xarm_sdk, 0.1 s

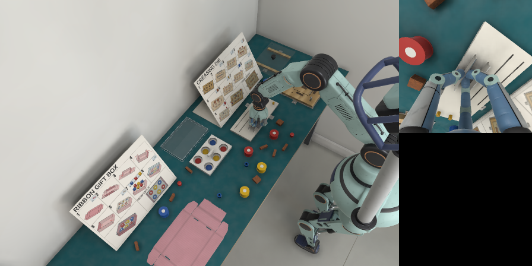R 509 -29 29, 0 0 -100, 100 0 0, 1, tips 0 -10 147, 6 4 147, -7 4 147. Base. Camera 91 842 1443, 38 -39 -84, -80 -59 -8
arm.set_servo_cartesian([509.2, -28.7, 29.2, -179.9, 0.0, 90.1])
arm.set_gripper_position(6)
arm.move_thumb(0.0, -10.0, 147.2)
arm.move_index(6.4, 4.3, 146.8)
arm.move_middle(-6.6, 4.2, 146.9)
base.move(0.0, 0.0, 0.0)

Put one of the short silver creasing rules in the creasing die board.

arm.set_servo_cartesian([509.2, -28.7, 29.6, -179.9, 0.0, 90.1])
arm.set_gripper_position(111)
arm.move_thumb(0.0, 12.1, 132.7)
arm.move_index(-19.2, -11.2, 124.3)
arm.move_middle(19.5, -11.3, 124.4)
